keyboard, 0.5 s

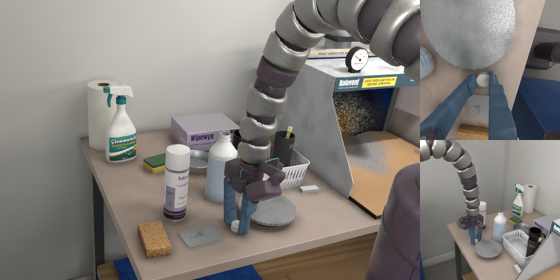R 147 694 964, 0 100 1, 67 1 -75, 34. Camera 710, 4 41 91, 100 -9 0

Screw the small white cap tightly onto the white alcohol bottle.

> a3 r83 w15 q15 x10
